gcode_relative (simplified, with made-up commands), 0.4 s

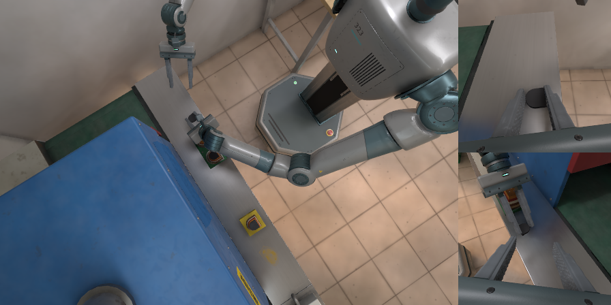R 594 -345 135, 39 56 -73, 82 -57 0, 68. L 630 -235 19, 10 -68 -72, -99 -14 0, 36. Base. Camera 640 79 1143, -6 -8 -100, -84 54 1

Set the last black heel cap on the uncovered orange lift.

T2 G91 G1 X2.4 Y20.9 Z39.8 A0.1 B0.0 C-2.2 S0.0
